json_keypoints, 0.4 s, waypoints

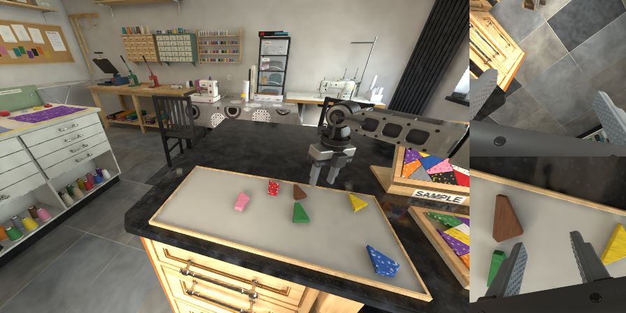R 410 -450 74, 0 -1 -100, -20 -98 1, 51. L 218 263 433, 0 0 -100, 0 100 0, 110. Base. Head -23 31. Camera 123 -35 414, 79 -34 -51, -39 -92 0
{"right": {"points": [409.6, -449.5, 194.4, 416.6, -415.7, 74.2, 402.5, -484.8, 74.7]}, "left": {"points": [217.5, 263.1, 552.6, 217.7, 328.1, 432.6, 217.8, 198.1, 432.7]}, "base": [0.0, 0.0, 0.000], "head": [-0.403, 0.535]}

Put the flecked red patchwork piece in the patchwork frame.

{"right": {"points": [495.8, -356.5, 176.4, 515.1, -327.0, 56.4, 476.4, -386.0, 56.5]}, "left": {"points": [217.8, 263.1, 552.5, 217.8, 328.0, 432.4, 218.0, 198.0, 432.5]}, "base": [0.0, 0.1, 0.000]}
